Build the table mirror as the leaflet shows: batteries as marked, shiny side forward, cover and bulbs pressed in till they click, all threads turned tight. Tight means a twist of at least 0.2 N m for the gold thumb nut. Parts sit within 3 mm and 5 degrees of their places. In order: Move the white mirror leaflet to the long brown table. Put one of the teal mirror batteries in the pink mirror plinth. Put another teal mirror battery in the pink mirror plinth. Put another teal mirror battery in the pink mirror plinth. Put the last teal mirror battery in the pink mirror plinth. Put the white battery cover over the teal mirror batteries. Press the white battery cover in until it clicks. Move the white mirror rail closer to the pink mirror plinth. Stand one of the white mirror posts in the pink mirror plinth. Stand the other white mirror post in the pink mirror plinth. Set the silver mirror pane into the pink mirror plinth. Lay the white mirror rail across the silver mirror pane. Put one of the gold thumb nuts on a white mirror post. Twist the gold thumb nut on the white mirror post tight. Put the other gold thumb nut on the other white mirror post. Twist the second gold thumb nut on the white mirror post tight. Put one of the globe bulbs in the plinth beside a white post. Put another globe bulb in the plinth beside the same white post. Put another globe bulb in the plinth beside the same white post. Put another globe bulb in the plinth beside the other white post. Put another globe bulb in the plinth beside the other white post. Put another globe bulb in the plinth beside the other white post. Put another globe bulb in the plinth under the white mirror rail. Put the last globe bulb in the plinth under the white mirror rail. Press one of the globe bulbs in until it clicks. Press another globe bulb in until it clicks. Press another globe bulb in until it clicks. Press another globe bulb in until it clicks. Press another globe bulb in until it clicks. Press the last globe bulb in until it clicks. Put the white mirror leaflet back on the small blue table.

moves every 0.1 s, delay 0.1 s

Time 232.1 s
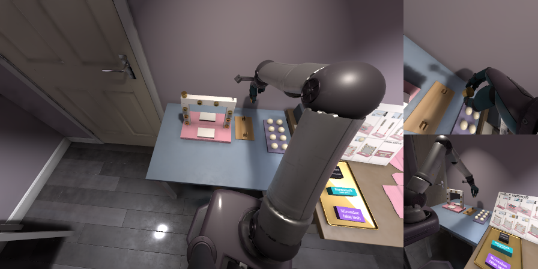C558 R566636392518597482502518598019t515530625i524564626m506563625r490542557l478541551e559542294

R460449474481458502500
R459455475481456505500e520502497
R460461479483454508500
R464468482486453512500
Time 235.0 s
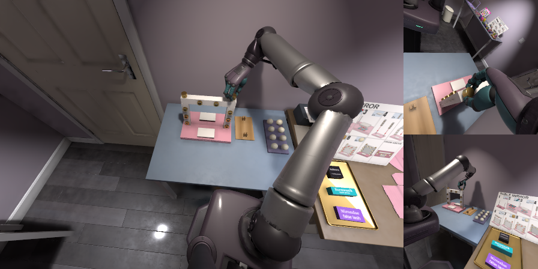C558 R537621378498600498417498444018t515530625i524564626m506563625r490542556l478541551e580566312

R501504498
hold
hold
R501499499
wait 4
Rt503518494i498488496r500501499
R500499498t502510497i499493498m500496498r500501500
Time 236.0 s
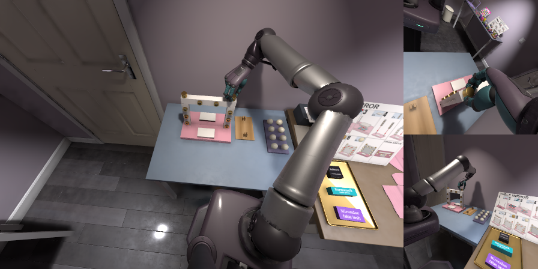C558 R537621378498600498417498444018t515530625i524565626m506563625r490543556l478541551e580566312

R500499497501500499500t500501500i500499500m500499500r500499500
R500499496502499499500t500506499i499497500r500498510l501498508
Rt501513497i499494499m500496499r500498507l501498506
Rt502518495i498492498m500494498r500500502l500499503
Rt503519494i499492497m500493497l500500498
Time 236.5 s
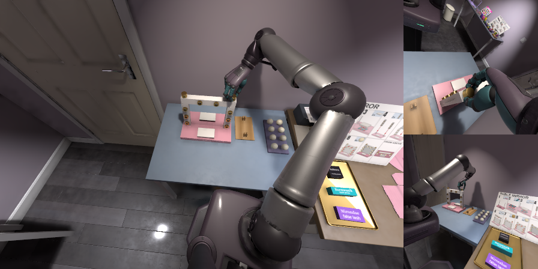C558 R537621377499600500417499444020t514529625i524564626m506564625r490540563l479539557e580565311

hold
Rm500493497r500500497l501501498
Rl501501498
hold
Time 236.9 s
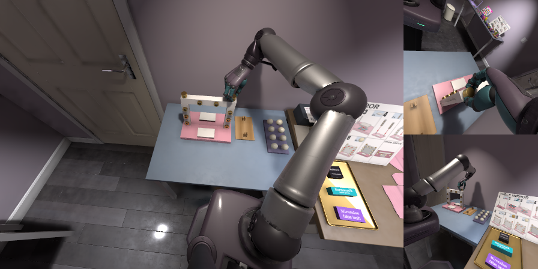C558 R537621377500600500417500444019t514530625i524564625m506563625r490541559l479540553e580565311

Rr500501498l500501498
hold
R500499498500503500500
R500499497500521500500t504518495r499501499l500501499
R500498497500544500500
R500498497500562500500
